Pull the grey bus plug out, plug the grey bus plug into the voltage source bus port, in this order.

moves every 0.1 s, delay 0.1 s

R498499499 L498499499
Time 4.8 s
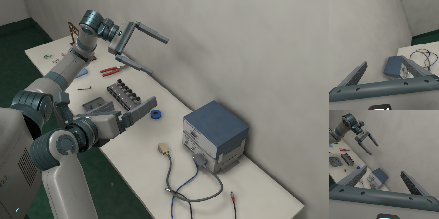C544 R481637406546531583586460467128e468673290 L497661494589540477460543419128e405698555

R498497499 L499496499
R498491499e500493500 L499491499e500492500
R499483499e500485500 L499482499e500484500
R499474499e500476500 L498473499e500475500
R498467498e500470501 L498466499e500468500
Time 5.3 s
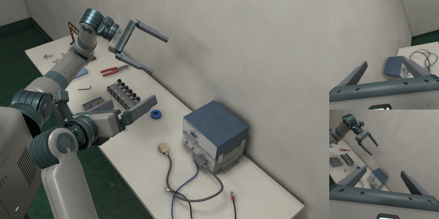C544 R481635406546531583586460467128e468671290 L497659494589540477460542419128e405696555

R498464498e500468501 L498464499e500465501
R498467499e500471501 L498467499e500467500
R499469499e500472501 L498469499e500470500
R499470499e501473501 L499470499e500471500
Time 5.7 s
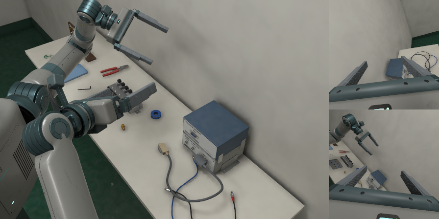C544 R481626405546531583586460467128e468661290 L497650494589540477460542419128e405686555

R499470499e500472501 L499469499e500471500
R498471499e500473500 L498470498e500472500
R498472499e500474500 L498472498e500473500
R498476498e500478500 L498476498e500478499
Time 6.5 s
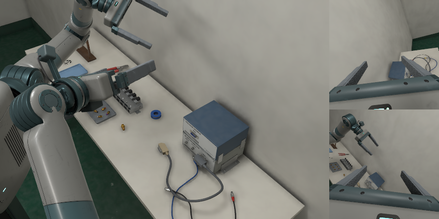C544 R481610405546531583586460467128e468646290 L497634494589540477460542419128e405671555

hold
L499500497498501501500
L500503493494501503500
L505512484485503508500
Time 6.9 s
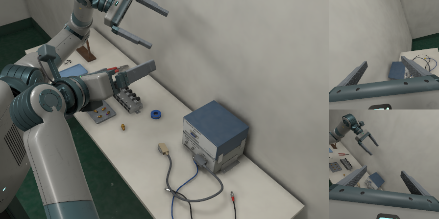C544 R481610405546531583586460467128e468646290 L497634493589540476460541418128e405670555

L509521474476504514500
L513529466468504519500
L514533461462503523500
L514534459459502526500
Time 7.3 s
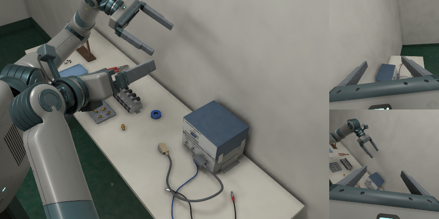C544 R481610405546531583586460467128e468646290 L500640487582544465453518414128e405671554

L513534459458501527500
R498499499 L513534460458499528500
L512534462458497529500e498502500
L511534464457495530500
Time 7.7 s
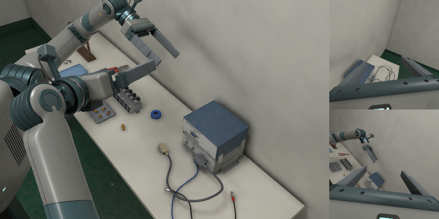C544 R481610405546531583586460467128e468646290 L505652473566545441456459420128e406671554

L511533466458494531500
L510533468458493531500
L510533470458492531500
L509534472458490531500
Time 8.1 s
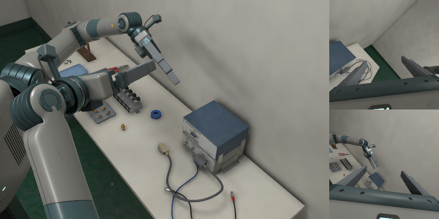C544 R481610406546531583586460467128e468646290 L509663462556536425482417447128e405673554

L508534474458489531500
L507535476458488531500e496518497
L507535478458487531500
L506536480458487530500
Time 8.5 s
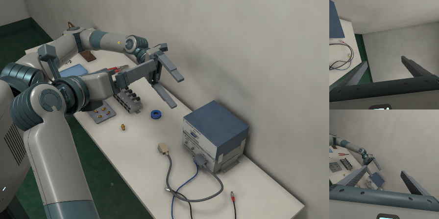C544 R481610406546531583586460467128e468646290 L513674454556519419519402490128e404678553

L506537483457486529500
L505539485457485527500
L505540487457484526500
L504542488458482525500
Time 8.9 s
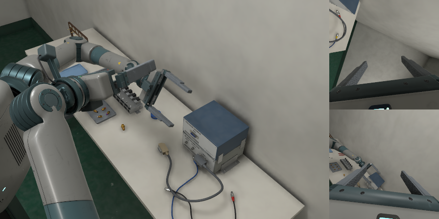C544 R481610406546531583586460467128e468646290 L515686449565501424546420539128e403688551

L504544490459480524500
L504547492460477522500
L504551495462475521500e492567461
L505554497465471520500e492573451
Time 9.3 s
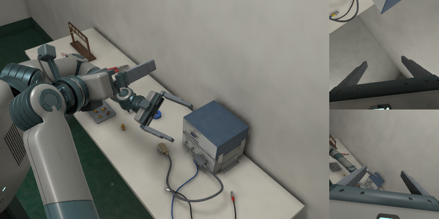C544 R481610406546531583586460467128e468646290 L517701446582489443549460578128e400706543

L506557500469468519500e493576439
L506560502474464519500e494581425
L506562504478462518500e496581411
L507563507483459518500e501576398
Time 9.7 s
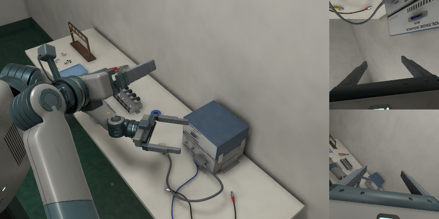C544 R481610406546531583586460467128e468646290 L519718447598494479521498598128e396730526

L508563511488457518500
L510561514494457518500
L510556516499458518500
L508547516502462517500e529526405
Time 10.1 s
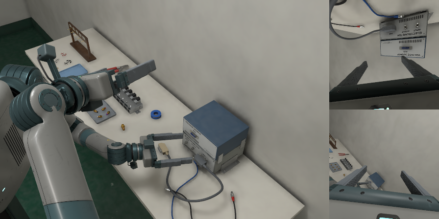C544 R481610405546531583586460467128e468646290 L523738451596512524475511596128e396752493

L506537514503468515500e531514424
L503524511503477511500
L501515508503485507500
hold
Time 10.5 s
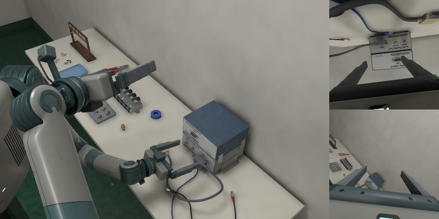C544 R481610405546531583586461467128e468645290 L525750454581524554444502583128e404759467

hold
hold
L500499501
hold
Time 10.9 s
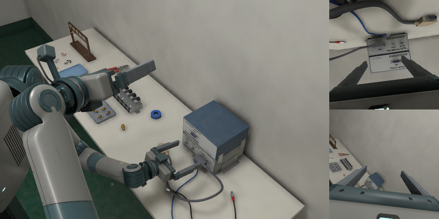C544 R481610405546531583586460467128e468645290 L525752455578525558440500580128e406759463

hold
hold
L499499500
hold
L498498500
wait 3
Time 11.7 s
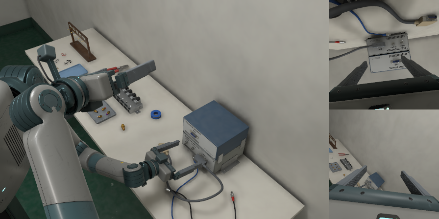C544 R481610405546531583586460467128e468646290 L525751455578525558440500580128e406759463

L503503502500500500460
L507507503500500500460
L513513505500500500462
L517518507
L520521509500499500500
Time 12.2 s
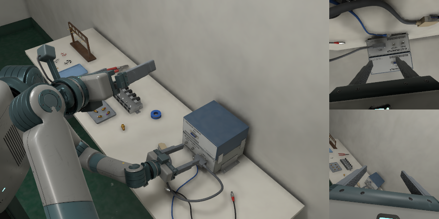C544 R481610405546531583586460467128e468646290 L527753456577525558440500580079e407759463

L522522510
L522521510
L521520510
L518517510
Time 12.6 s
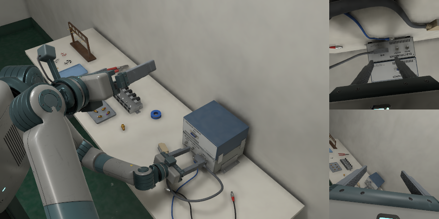C544 R481610405546531583586460467128e468645290 L534760459577525559439500579079e411758463

L515513509
L511509507
L506506505
hold
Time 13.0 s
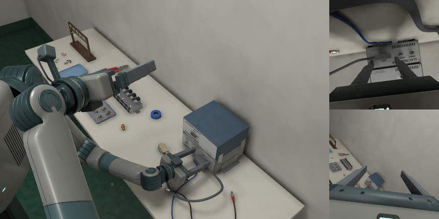C544 R481610405546531583586460467128e468645290 L540765462577525559439500579079e414757464

hold
L500499500
L500499500499500500460
L500499500500500500460e504499503
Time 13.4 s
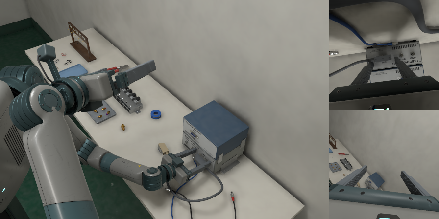C544 R481610405546531583586460467128e468645290 L541766462577525559439500580079e415757464

L499499500500500500460
L499499500500500500490
L499499500500500500490
L499499500500500500490
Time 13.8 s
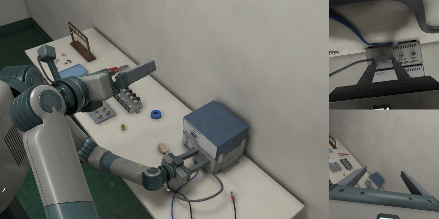C544 R481610405546531583586460467128e468646290 L541766462577525559439500580057e415757465

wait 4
L497499499
L494499497
L492499495
L489499493
L486499491
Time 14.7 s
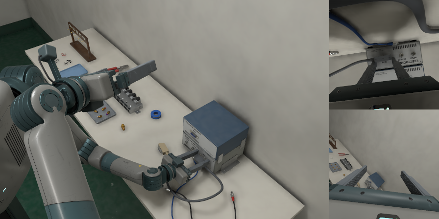C544 R481610405546531583586461467128e469645290 L541766462577525559439500580057e415757465

L483499489
L482499487
R495498498 L482499487
L489498492
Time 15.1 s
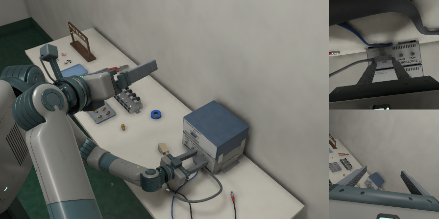C544 R481610406546531583586461467128e469645290 L538766461577525559440500580057e413758464

hold
L500500500
R501500501
hold
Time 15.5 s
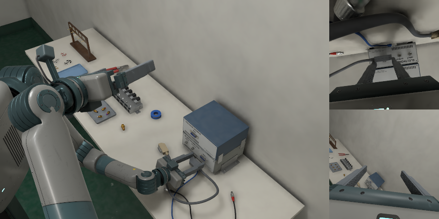C544 R481610405546531583586460467128e468646290 L536766458577526559439500579057e411758463

hold
hold
hold
R499499500
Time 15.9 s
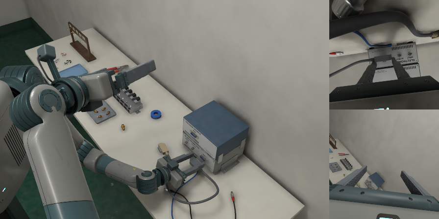C544 R480610405546531583586460467128e468645290 L536766459577526559439500579057e411758463

hold
hold
hold
L496489502502499501500
L493476507505498502500
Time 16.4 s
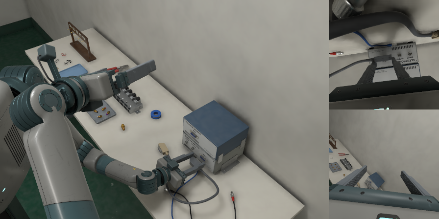C544 R481610405546531583586461467128e468645290 L536766459577526559439500579057e411758463

L486451514511496504500e508497505
L479427521516494506500e513496508
L476408525521492508500e522493509
L475398527523491510500e530490508
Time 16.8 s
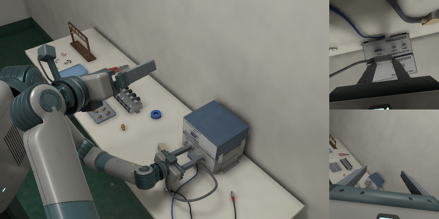C544 R481610405546531583586461467128e468645290 L532754462574523563437490577057e412758464

L477394527525491511500e539486508
L480393526526491513500e546482509
L484393525527492514500e547483498
L489392523528492515500e550480496
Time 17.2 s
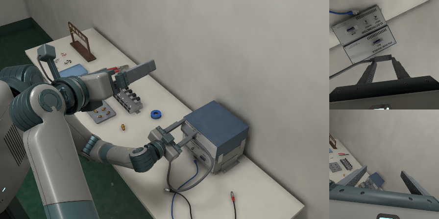C544 R481610405546531583586460467128e468645290 L526722470566513574434463566057e423754467

L494393520529492515500e551478490
L498394518530492515500e553473493
L504396514532493516500
L509398510533493517500
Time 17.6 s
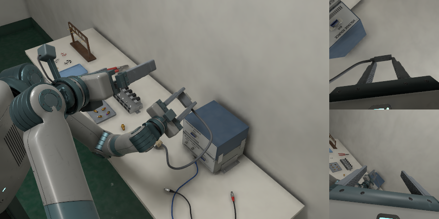C544 R481610405546531583586460467128e468645290 L524689477559499581438435545057e439747465

L515401504534494518500e556455519
L520405499535493518500e553451522
L526410491536493519500e548450524
L532416485537493519500e542450523
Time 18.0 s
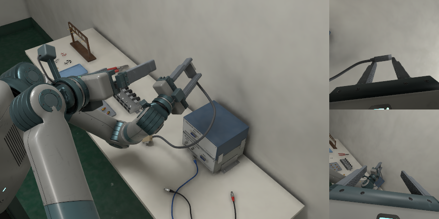C544 R481610405546531583586460467128e468645290 L528658479555480581451414513057e456734469

L537423476538493519500e537452521
L541431469540492518500e532454519
L545442460541491518500e527458514
L547454452541490518500e524462509
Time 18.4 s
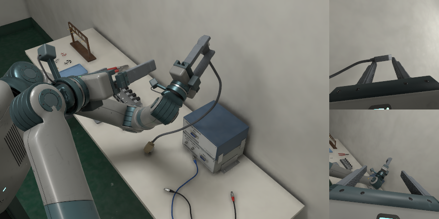C544 R481610405546531583586460467128e468645290 L540633473554459573470409472057e469719475

L547470445541488518500
L545486439541486518500
L539509436541484519500
L532531436539483521500
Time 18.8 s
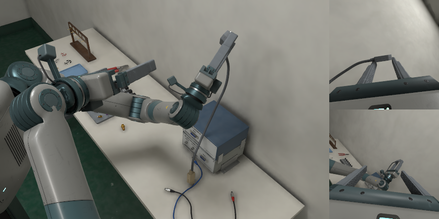C544 R481610405546531583586460467128e468645290 L552622460555442561489423437057e476708476

L520557443535482522500e494513493
L507577453530482523500e485525495
L493594470524483523500e475536501
L483604485519484522500e467544505
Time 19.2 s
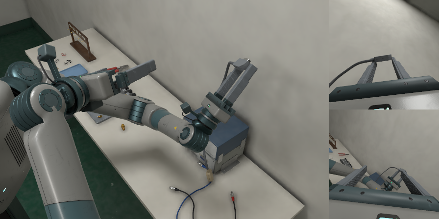C544 R481610405546531583586460467128e469645290 L562635439559433544522460411057e476710474

L474609501513486521500e460547511
L468610513509488520500e455547514
L464610523505489519500e451544518
L462608531502490518500e448540520
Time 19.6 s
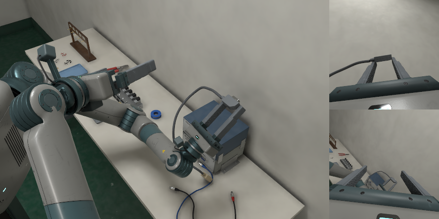C544 R481610405546531583586460467128e468645290 L556669437568440542542485411057e464724478

L460607538499491517500e447535522
L459605542497493517500
L459603547496493516500
L459600550495494515500
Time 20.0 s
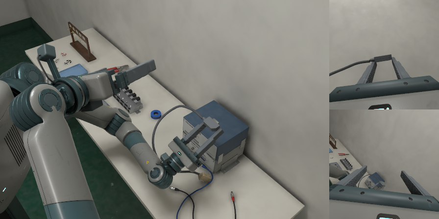C544 R481610405546531583586460467128e468645290 L545704447574453548553495415057e447736485

L461594551494494514500e451517523
L464586549493495512500e457511522
L471571543494496510500
L478556535495497508500
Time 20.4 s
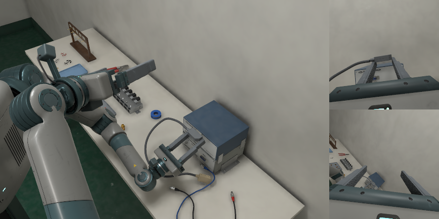C544 R481610405546531583586460467128e468645290 L533734463577467555558500418057e430742494

L486538526496498506500
L492523517
L497511510
L500504505
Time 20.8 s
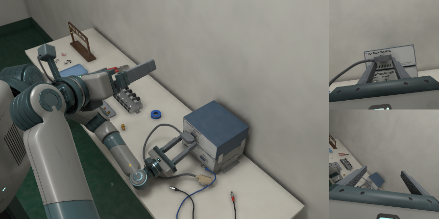C544 R481610406546531583586460467128e468645290 L528749473578476558560500420057e423743498

hold
hold
hold
hold
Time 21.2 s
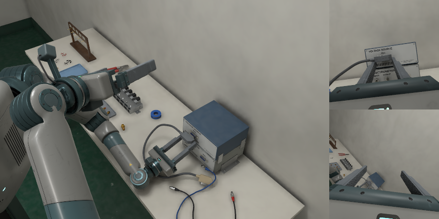C544 R481610405546531583586461467128e469645290 L528751474578476558560500420057e423743498

hold
hold
L500498499
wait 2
L501498500
L502498500
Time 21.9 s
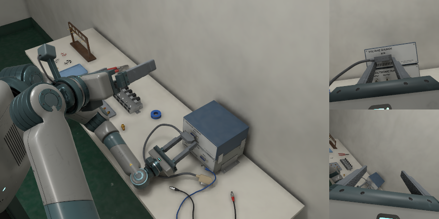C544 R481610405546531583586460467128e468645290 L528751474578476558560500420057e423743498

L503498502
L504498503
L505497504
L507496504
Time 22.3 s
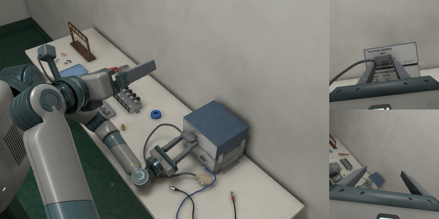C544 R481610405546531583586460467128e468645290 L529751475578476558560500420057e424743498

hold
L506496504
L506496503500500501500
hold
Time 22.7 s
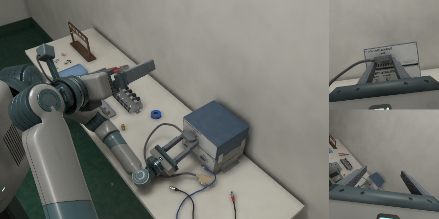C544 R480610405546531583586460467128e468645290 L529751475578476558560500420057e424743498

hold
hold
L508494505
L510493507
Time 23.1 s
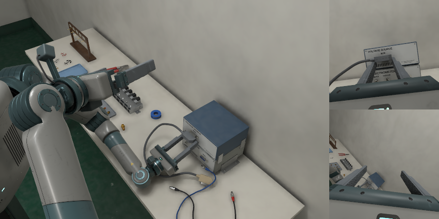C544 R480610405546531583586460467128e468646290 L529751475578477559560500420057e424743498

L512492508
L513491509
hold
L511491508
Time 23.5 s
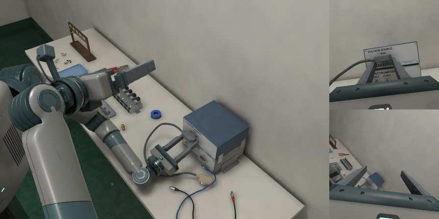C544 R480610405546531583586460467128e468646290 L530751476578477559560500420057e424743498

L506494503
R499500500 L500496499
L498498497
L496499495
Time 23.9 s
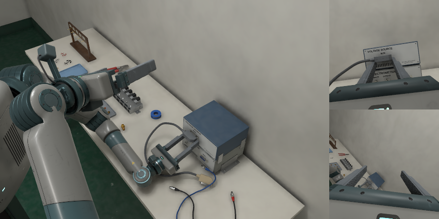C544 R481610405546531583586461467128e469646290 L530751476578478559560500420057e424743498

L495499495
hold
R497498498
hold
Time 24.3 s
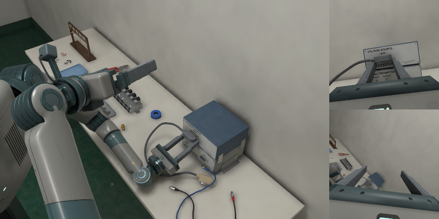C544 R481610406546531583586461467128e469645290 L530751476578477559560500420057e424743498

hold
R497499498 L498498499500500500500
hold
hold
hold
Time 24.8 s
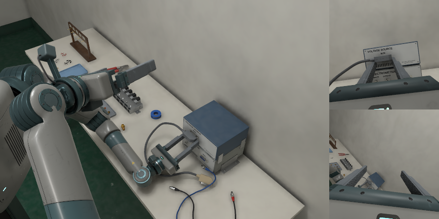C544 R481610405546531583586460467128e468645290 L530751476578478559560500420057e424743498

L499498499
hold
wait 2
L499498499500500500522
hold
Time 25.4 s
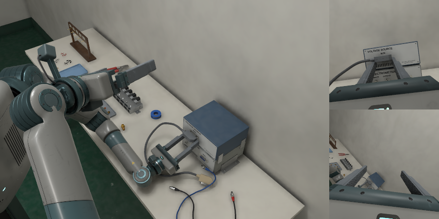C544 R481610406546531583586460467128e468645290 L530751476578478559560500420057e424743498

hold
L498498500
L497499499
L494500496
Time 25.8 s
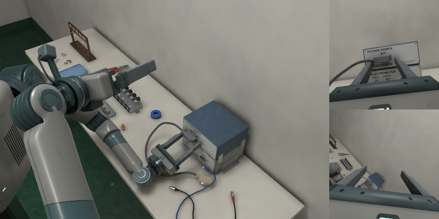C544 R481610405546531583586461467128e468645290 L531751476578478559560500420079e424743498

L488502490499500501500
L479505483497500504500
L471505477495500507500
L465497473494500509500
